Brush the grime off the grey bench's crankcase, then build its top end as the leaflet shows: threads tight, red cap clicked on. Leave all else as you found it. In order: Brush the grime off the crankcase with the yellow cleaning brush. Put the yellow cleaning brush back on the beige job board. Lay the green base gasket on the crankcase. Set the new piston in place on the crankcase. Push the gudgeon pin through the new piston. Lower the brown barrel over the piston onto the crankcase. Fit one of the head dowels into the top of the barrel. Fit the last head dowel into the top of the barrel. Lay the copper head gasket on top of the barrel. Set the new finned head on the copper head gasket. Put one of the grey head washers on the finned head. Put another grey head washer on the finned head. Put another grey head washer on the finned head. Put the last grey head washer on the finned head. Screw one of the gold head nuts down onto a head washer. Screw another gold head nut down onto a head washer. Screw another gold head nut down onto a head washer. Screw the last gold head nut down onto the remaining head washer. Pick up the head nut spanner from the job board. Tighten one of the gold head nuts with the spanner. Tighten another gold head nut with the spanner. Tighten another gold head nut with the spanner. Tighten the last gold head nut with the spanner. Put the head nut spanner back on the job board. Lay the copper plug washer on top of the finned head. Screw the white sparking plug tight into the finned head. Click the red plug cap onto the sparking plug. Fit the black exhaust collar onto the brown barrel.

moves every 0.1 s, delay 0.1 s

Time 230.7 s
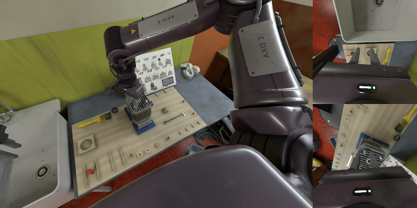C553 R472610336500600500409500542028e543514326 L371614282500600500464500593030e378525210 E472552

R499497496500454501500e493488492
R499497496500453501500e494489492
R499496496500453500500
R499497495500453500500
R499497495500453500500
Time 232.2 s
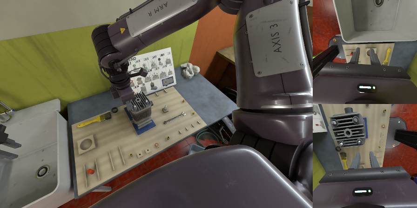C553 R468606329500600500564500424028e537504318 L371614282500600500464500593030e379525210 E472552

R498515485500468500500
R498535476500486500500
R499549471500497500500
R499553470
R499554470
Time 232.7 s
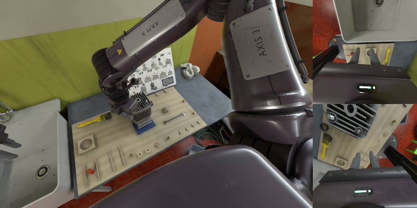C553 R467623318501600500588499453028e527512322 L371614282500600500464500593030e379525210 E472552

R500553470
R500553470
R500553470
R499549472e471536498
R500544476e478540499
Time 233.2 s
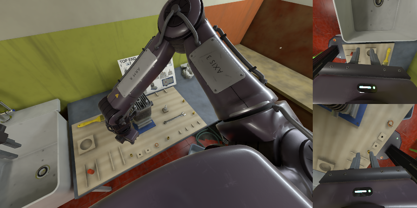C553 R466651303501600500588499453028e514528324 L371614282500600500464500593030e379525210 E472552

R500534481e492541505
R501522487e500533506
R501511494500500501500e501520503
Re502508502
hold
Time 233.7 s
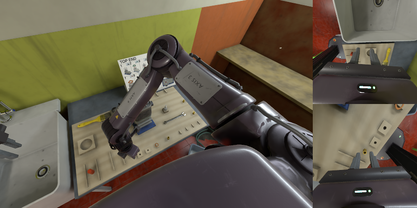C553 R466668294500600500588500453028e509546325 L371614282500600500464500593030e379525210 E472552

R501499499
hold
hold
R501503500500498500500
R501507500500496500500e502511502
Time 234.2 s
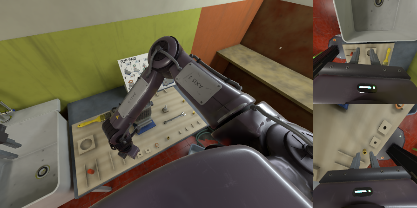C553 R466668294500600500588500453028e509546325 L371614282500600500464500593030e379525210 E472552

R501512500e504519504
R501515500499499500500e505522503
R501513500e506520503
R501509499e503514501
R501504499e501507500
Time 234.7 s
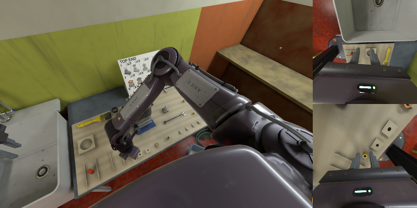C553 R465675294500600499590499456028e511556326 L371614282500600500464500593030e379525210 E472552

hold
hold
hold
R502500500501500501472
hold
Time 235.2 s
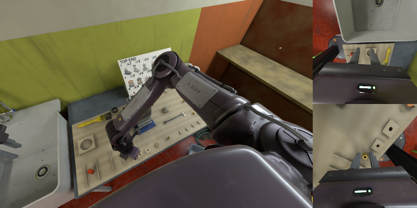C553 R465676294500600500590500456028e511557327 L371614282500600500464500593030e379525210 E472552

R501499499500500500500
hold
hold
hold
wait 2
R502494500
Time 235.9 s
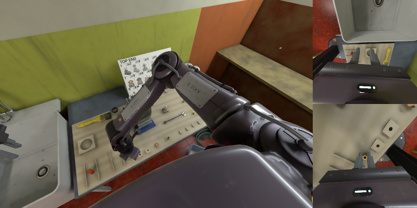C553 R465676294500600500590500456012e511557327 L371614282500600500464500593030e379525210 E472552

R502487500
R502476503500499500500
R502466508500497500500
R504457516500495500500
R506452523500494500500
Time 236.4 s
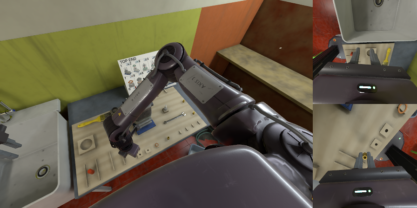C553 R466666296500600500591500458012e514550328 L371614282500600500464500593030e379525210 E472552

R506450526500493500500
R506450526500493499500
R506450526500493499500
R506450526500492500500
R506450526500492500500
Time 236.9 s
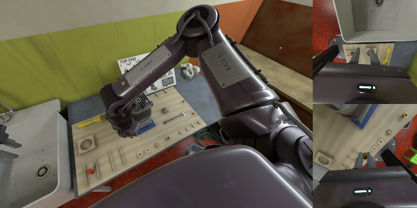C553 R468635311500600500596500472012e532526330 L371614282500600500464500593030e378525210 E472552

R506450526500493499500
R507452528500493499500
R507456530500493500500
R507468532500493500500
R507482532500494500500
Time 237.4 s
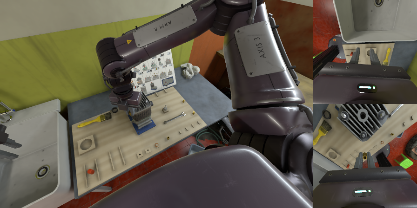C553 R471609327500600500599500486012e543514326 L371614282500600500464500593030e378525210 E472552

R506493525
R505498516500498500500e498497498
R503500508
hold
R501500499501500500500
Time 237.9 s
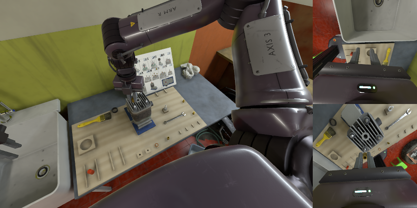C553 R473607337500600499600500491012e544512325 L371614282500600500464500593030e378525210 E472552

hold
R502500499
R502506499
R502512499
R502514499
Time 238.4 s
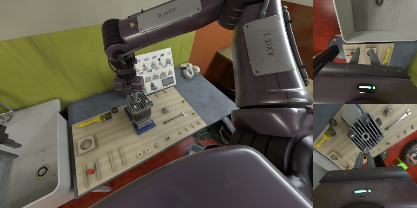C553 R473609337500600500600500491012e543514326 L371614282500600500464500593030e378525210 E472552

R501513499
R501508499
hold
hold
R502499499
hold
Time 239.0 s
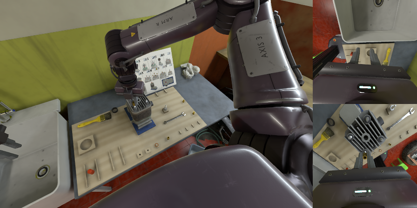C553 R473613337500600500600500491012e542516327 L371614282500600500464500593030e378525210 E472552

R502501500
R502503500
R502504500
R501504499
R502505499
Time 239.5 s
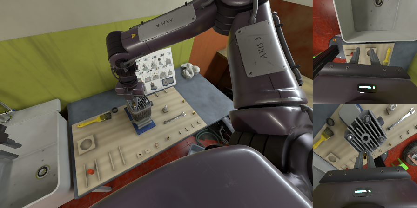C553 R473615337500600500600500491012e542516327 L371614282500600500464500593030e378525210 E472552

R502504500
R502504500
R502504499
R502499500
hold
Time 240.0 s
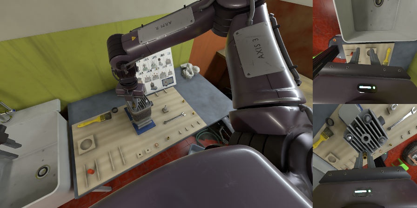C553 R473616337500600500600500492012e542517328 L371614282500600500464500593030e378525210 E472552

hold
hold
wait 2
R502500500500523500500
R502500500500547500500
R502501500500555500500
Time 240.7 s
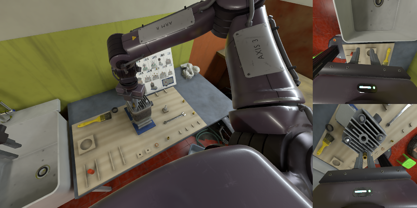C553 R473616337500600500595500467012e542518329 L371614282500600500464500593030e379525210 E472552

R502501500500555500500
R502501500500555500500
R502501500500555500500e499507503
R502501500500555500500e497499499
R502500500500554500500
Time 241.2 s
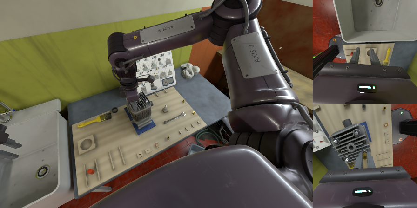C552 R473616337500600500508500400012e544524331 L371614282500600500464500593030e378525210 E472552

R502500500500554500500e497500500
R502501500500555500500
R502501500500555500500e496499499
R502501500500555500500e496498499
R502501500500555499500e496500500
